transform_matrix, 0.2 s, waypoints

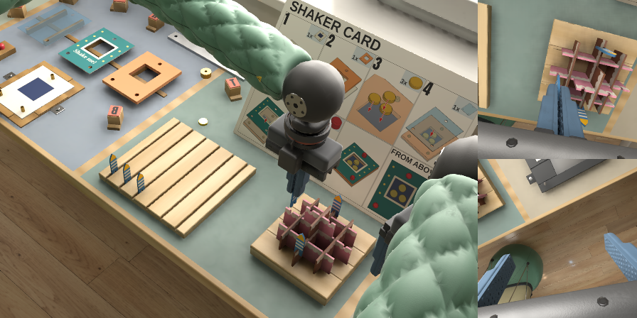R 634 -577 283, 0 0 -100, 0 -100 0, 110. L 734 -276 131, 0 0 -100, 22 -98 0, 3. Camera 223 -719 903, 45 52 -73, 79 -61 5
right matrix: 1.000 0.000 -0.002 0.634 0.000 -1.000 0.001 -0.577 -0.002 -0.001 -1.000 0.283; gripper: 0.110
left matrix: 0.975 0.222 0.001 0.734 0.222 -0.975 0.002 -0.276 0.001 -0.002 -1.000 0.131; gripper: 0.003

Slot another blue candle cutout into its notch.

right matrix: 1.000 0.000 -0.002 0.634 0.000 -1.000 0.002 -0.577 -0.002 -0.002 -1.000 0.283
left matrix: 0.975 0.221 0.001 0.734 0.221 -0.975 0.001 -0.276 0.001 -0.001 -1.000 0.112; gripper: 0.000
